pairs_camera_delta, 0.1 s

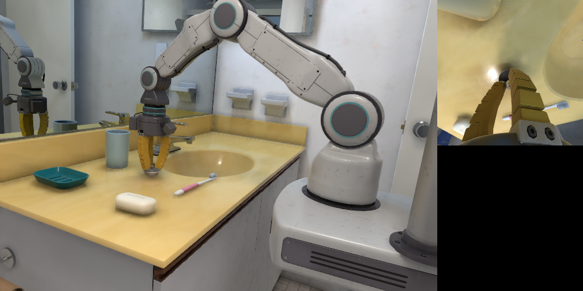R -189 60 910, -9 98 20, 57 -12 82, 16. Camera 1022, 9 -98 -20

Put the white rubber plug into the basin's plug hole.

position x=+19 y=-22 z=+20 rotation rx=-0.2 ry=+2.6 rz=+0.5 grip=-15
